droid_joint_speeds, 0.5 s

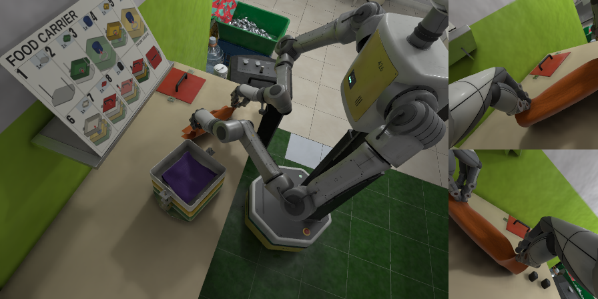R joints 30 35 -81 119 -19 -110 109, 503 -157 922, 30 -17 -94, 82 -45 34, 0, tips 17 39 135, 25 54 135, 7 54 136, -11 52 131. L joints 29 24 -49 98 21 -41 19, 651 -4 922, 25 -24 -94, -68 65 -35, 0, tips 17 -44 135, 25 -52 135, 7 -54 137, -11 -51 131. Torso joints 861. Base. Camera 618 697 1817, -8 -55 -83, -99 -7 14

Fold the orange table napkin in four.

[-0.30, -0.30, 0.03, -0.24, -0.36, 0.04, -0.11, 1.00, 0.000, 0.000, 0.000, 0.000, 0.000, 0.000, 0.000, 0.000, 0.000, 0.000, 0.000, 0.000, -0.27, 0.13, 0.00, 0.10, -0.07, 0.17, -0.06, 1.00, 0.000, 0.000, 0.000, 0.000, 0.000, 0.000, 0.000, 0.000, 0.000, 0.000, 0.000, 0.000, 0.001, 0.000, 0.000, 0.000]
